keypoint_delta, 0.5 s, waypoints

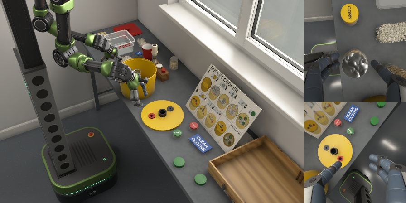R -57 1109 1219, 35 93 -12, -34 1 -94, 66, tips 0 -42 146, 12 41 147, -12 41 147. L -278 1293 1760, -8 97 22, 95 0 30, 74, tips 0 46 145, 12 -45 146, -12 -45 147. Base. Camera 2152, 0 68 73, 100 1 0

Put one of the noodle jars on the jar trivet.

R500500500499501495502501504t500500500i500500500m500500500 L501501500471499490528499508t500482499i500516500m500516500 B500500500
